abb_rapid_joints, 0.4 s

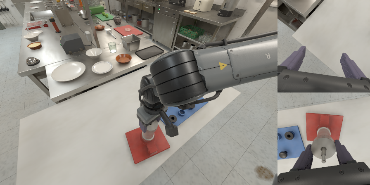R joints 138 35 -112 126 -73 36 167, 371 -148 221, 0 0 -100, -20 98 0, 58. L joints -1 117 18 105 -60 35 -105, 487 413 318, 44 -32 -84, -77 -62 -16, 94. Torso joints 337. Base. Camera 230 -33 616, 59 -28 -76, -43 -91 0
T_ROB_R: MoveAbsJ [138.3,35.1,-111.9,125.6,-72.9,35.7,166.8], vmax, fine, tool0;
T_ROB_R: g_MoveTo 58.2;
T_ROB_L: MoveAbsJ [-0.8,116.9,18.1,105.2,-60.2,35.2,-104.8], vmax, fine, tool0;
T_ROB_L: g_MoveTo 94.0;
Set_torso [336.6];
Set_base [0.0,0.0,0.0];

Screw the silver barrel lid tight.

T_ROB_R: MoveAbsJ [138.3,35.2,-112.0,125.7,-72.9,35.7,164.8], vmax, fine, tool0;
T_ROB_R: g_MoveTo 70.2;
